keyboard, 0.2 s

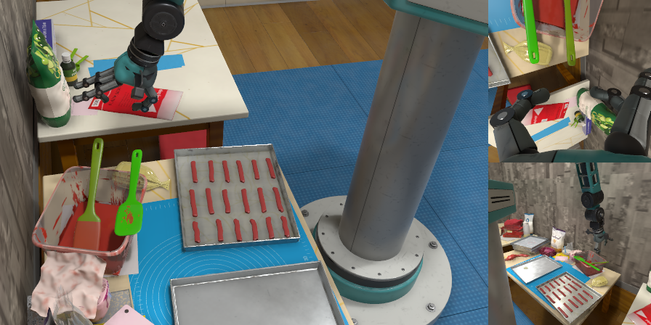R -204 665 884, -41 91 1, -89 -40 -21, 46, tips 0 -31 108, 19 84 110, 0 30 109, -19 84 110. Camera 898, 4 67 74, 100 -6 0

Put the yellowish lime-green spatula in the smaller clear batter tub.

> d9 r12 w1 k1 l1
